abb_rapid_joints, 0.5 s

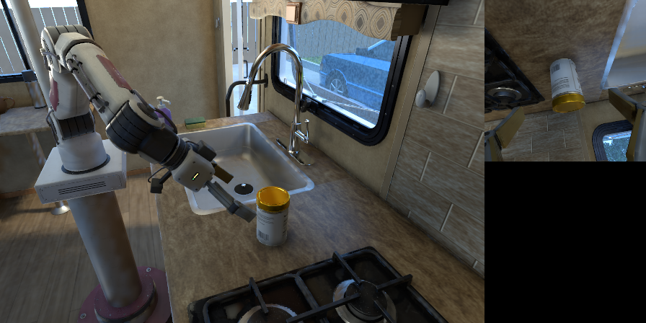R joints 69 43 70 -131 -59 87, 436 -580 318, 69 0 -72, -1 100 -1, 142. Camera 272 -1088 713, 28 82 -49, 94 -33 -2
MoveAbsJ [68.9,43.5,69.8,-131.1,-59.1,87.1], vmax, fine, tool0;
g_MoveTo 141.7;

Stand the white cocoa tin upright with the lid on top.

MoveAbsJ [69.4,42.9,69.5,-131.7,-60.3,87.5], vmax, fine, tool0;
